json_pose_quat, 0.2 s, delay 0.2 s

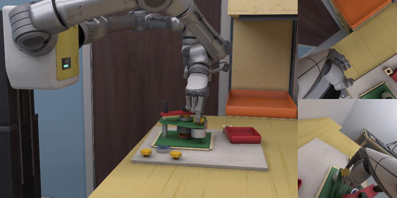R 597 -65 108, 0 -2 -100, -14 -99 2, 14, tips 15 28 134, 17 69 135, 7 49 67, -11 46 60. L 544 291 189, 0 -71 -70, 0 -70 71, 34, tips 15 -26 134, 26 -76 136, 7 -75 135, -11 -43 72. Base. Camera 676 -1395 411, -18 97 -18, 98 18 0
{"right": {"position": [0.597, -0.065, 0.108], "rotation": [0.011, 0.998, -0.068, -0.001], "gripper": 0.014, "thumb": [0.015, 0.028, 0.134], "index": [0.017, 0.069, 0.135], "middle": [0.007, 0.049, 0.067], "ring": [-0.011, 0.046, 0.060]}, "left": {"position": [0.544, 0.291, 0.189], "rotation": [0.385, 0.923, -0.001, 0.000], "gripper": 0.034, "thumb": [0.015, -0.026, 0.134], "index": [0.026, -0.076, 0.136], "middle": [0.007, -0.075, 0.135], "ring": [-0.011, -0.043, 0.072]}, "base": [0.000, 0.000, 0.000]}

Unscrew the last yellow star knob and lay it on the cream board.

{"right": {"position": [0.599, -0.064, 0.108], "rotation": [0.011, 0.920, 0.391, 0.003], "gripper": 0.000, "thumb": [0.020, 0.064, 0.120], "index": [0.023, 0.035, 0.119], "middle": [0.007, 0.049, 0.068]}, "left": {"index": [0.026, -0.075, 0.136], "middle": [0.007, -0.076, 0.135], "ring": [-0.012, -0.043, 0.071]}}
